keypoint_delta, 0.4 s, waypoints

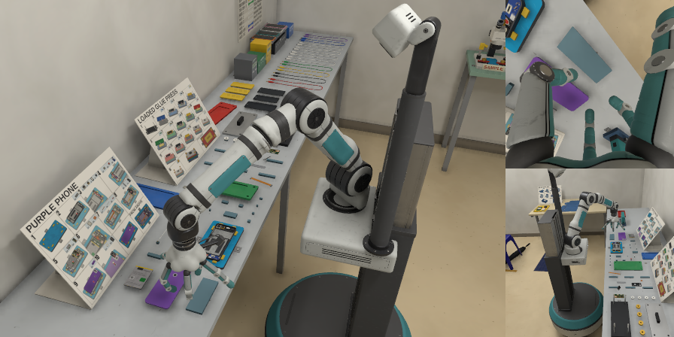R -168 946 814, 0 100 0, -46 0 -89, 70, tips 0 -43 145, 113 -37 129, 25 34 145, -25 35 145, -113 -37 129. Base. Camera 1033, 0 57 82, 100 -1 0

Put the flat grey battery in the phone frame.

R430497547535500458465500540t500500500i500500500m499499499r500500500l500501500 B500500500
